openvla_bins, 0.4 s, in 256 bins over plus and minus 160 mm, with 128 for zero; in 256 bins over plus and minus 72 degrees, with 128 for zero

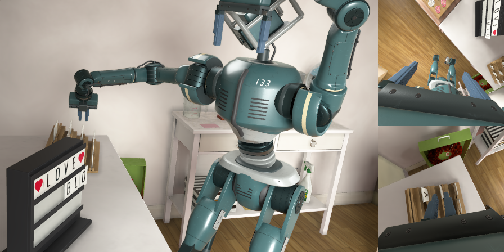R -442 -36 1781, -18 69 70, 98 5 21, 15. L 118 -194 1011, -11 95 28, -79 -26 56, 110. Base. Camera 637, 11 -95 -28

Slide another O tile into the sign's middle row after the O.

125 155 136 128 128 128 35 128 128 128 128 128 128 255 128 128 128
